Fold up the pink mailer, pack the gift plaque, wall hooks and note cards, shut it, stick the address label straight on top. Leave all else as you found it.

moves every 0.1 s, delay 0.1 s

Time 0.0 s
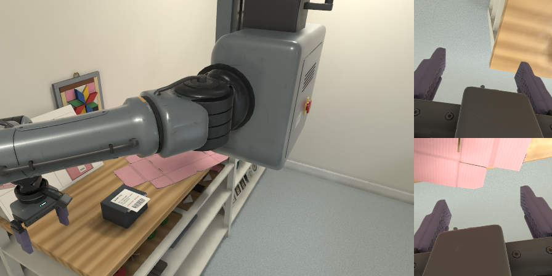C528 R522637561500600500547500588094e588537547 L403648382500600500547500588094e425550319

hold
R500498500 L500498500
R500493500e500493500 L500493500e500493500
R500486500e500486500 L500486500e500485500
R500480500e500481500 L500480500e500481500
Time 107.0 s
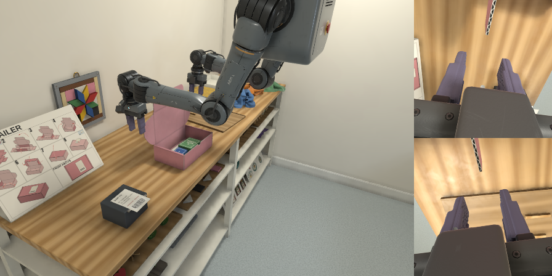C528 R493637616496600493413500550044e569592569 L435637514504600507587500450043e514592474

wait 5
R500500501
hold
hold
hold
R495501491 L507501512
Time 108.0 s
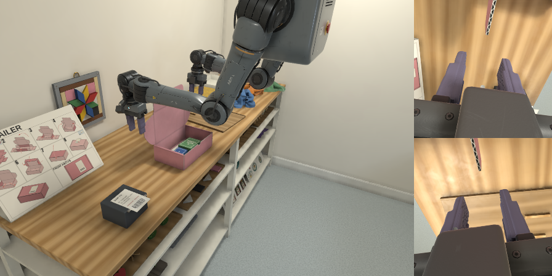C528 R493637616496600493413500550044e569592569 L435637514504600507587500450043e514592474

R490501483 L515502523
R488502481 L518503527
R487502481 L516502525500499500460
R487501481 L510501516500499500460
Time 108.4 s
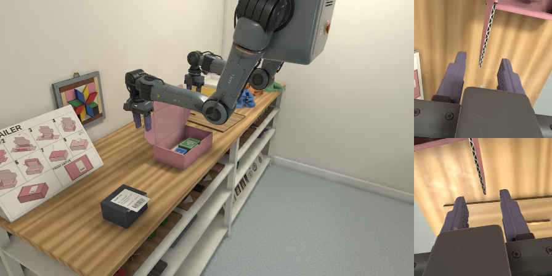C528 R489638608496600493413500550044e568592567 L441638525504600507587500451043e516592476

R488501483500499501500 L503500505500500500460
R493501489 L500500500
R498500496
L500500501501500500469
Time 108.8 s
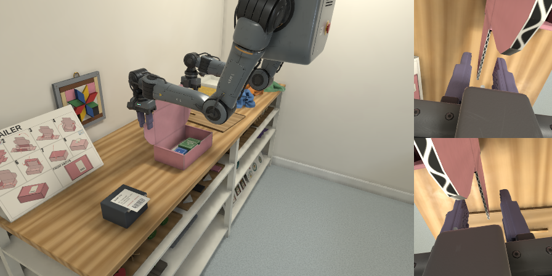C528 R485638603496600493413500549044e568592566 L442638527504600507587500451024e516592476

R500500500500500500460 L500500500
R500500500500500500460
R500500500500500500460
hold
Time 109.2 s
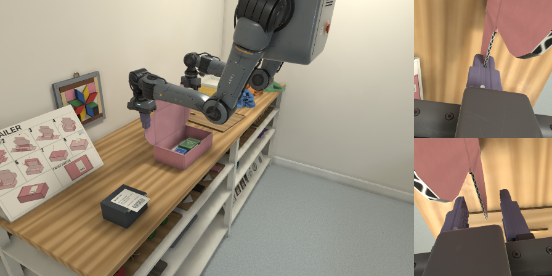C528 R485638603496600493413500549037e568592565 L442638527504600508587500451002e517592476

R500500500500500500470
hold
hold
hold
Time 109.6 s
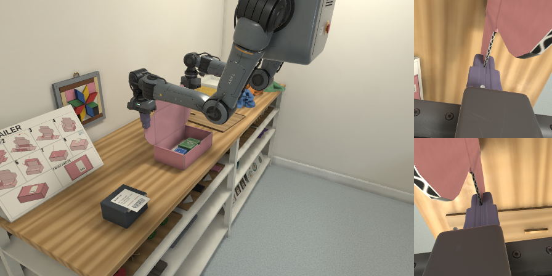C528 R485638603496600493413500549002e568592565 L442638527504600508587500451002e517592476

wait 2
R503500499500507500500 L503500499499493500500
R505500496500515500500 L506500497499486500500
R508500493500522500500 L510500496500479500500
R509500491500527500500 L512500496500473500500
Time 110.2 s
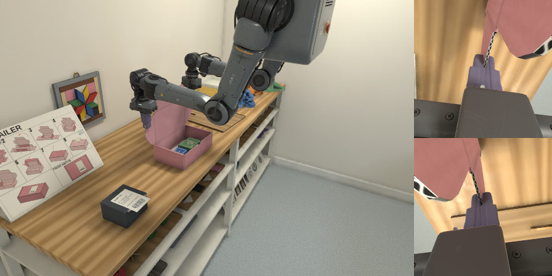C528 R487638602495600493422500562002e571594564 L444638526503600509593500464002e520594474

R509500489500530500500 L514500497499470499500
R507500488500531500500 L514500498499468499500
R506500487500531500500 L515500500499468500500
R505500486500532500500 L515500502499468500500
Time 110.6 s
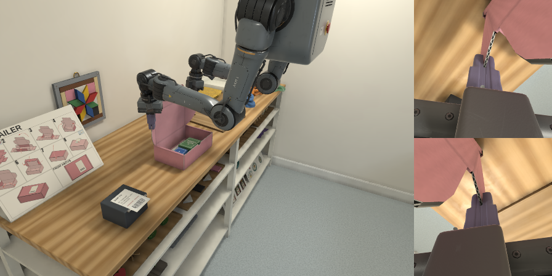C528 R491638597492600497457500590002e578596563 L450638525499600509599500510002e525596468

R503500485500532500500 L514500504499468499500
R501500485500531500500 L513500505500469499500
R499500485500530501500 L513500506500470500500
R499501486500529502500 L513501507501471501500
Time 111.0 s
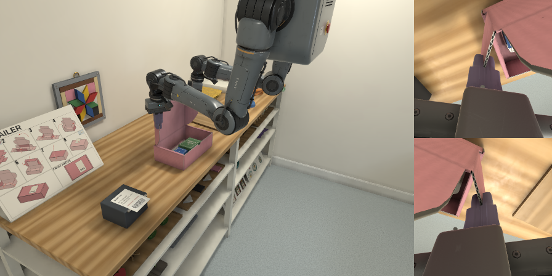C528 R492638591491600501505499600002e583597566 L456638527495600508583500556002e525597462

R500502485501527504500 L513502506503473502500
R501503486502524507500 L513503505504476504500
R504506486503519510500 L514506502506480507500
R506507488505514512500 L514508500508486509500
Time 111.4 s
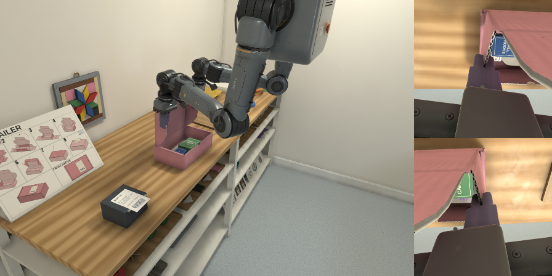C528 R493639585487599507540499592002e587597568 L461639530487599508558501581002e525597457

R510510489507508514500 L515510496509493512500
R512512491509502516500 L514512493509498514500e517500466
R514516490510500517500 L514516491510500516500e522498465
R514518491511500518500e544497490 L514518492511500518500e522496464
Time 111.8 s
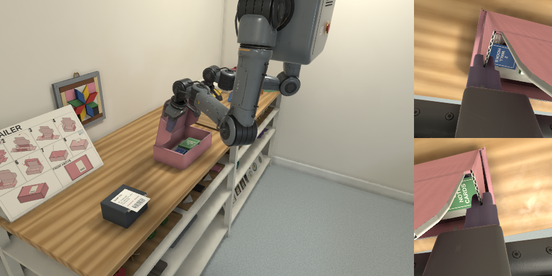C528 R498644580465591520552501585002e607597569 L468644528464591520546499589002e534597439

R513519491511500518500 L513519492511500518500
R511519493511499517500 L511518493510500516500
R508516495509499514500 L509515495508501513500
R506512496506500510500 L506512497506501510500
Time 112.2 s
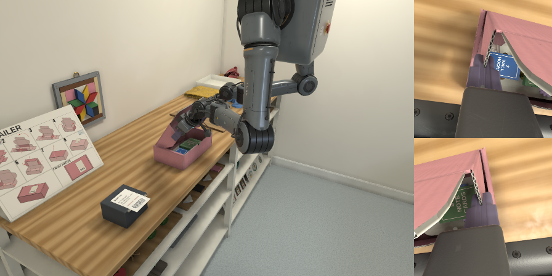C528 R503652577442574533552502586002e621595566 L473652525441574533546498589002e541595428

R503507497503500506500 L503506499503500505500
L501502500
R499501500
hold
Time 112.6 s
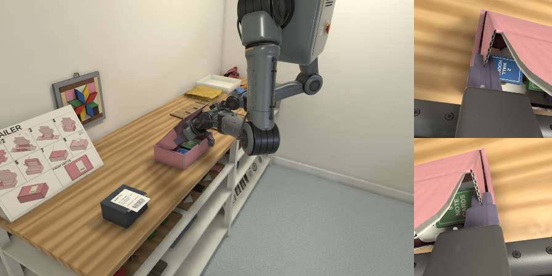C528 R504654577437568536552502585002e623595566 L474654524436568536547498588002e543595427

L500500500500500500516
hold
hold
hold
hold
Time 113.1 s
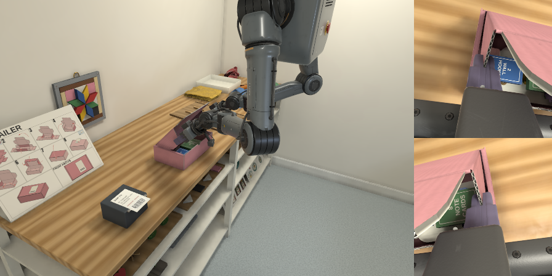C528 R504654577437568536552502585002e623595566 L474654524436568536547498588007e543595427

hold
hold
L499500499
L499501499501500501500
L498504500505500508500
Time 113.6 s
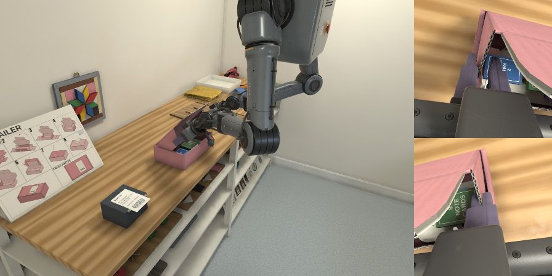C528 R504654577437568536552502586002e623595566 L474654524436568536547497588018e543595427

L497507501509500516500
L497507501510500520500
L498507501511501520500
L498507501511501520500
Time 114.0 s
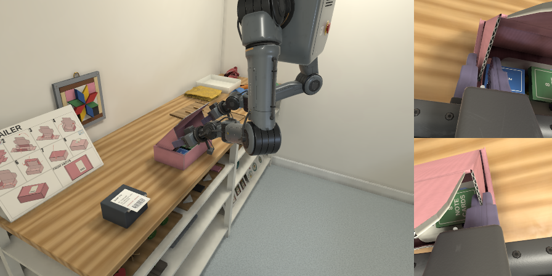C528 R504654577437568536552502586002e623595566 L473657525422546543548498588018e544595429

L498506500511500520500
L498505502512501520500
L499505501511501519482
L500503500506501511500
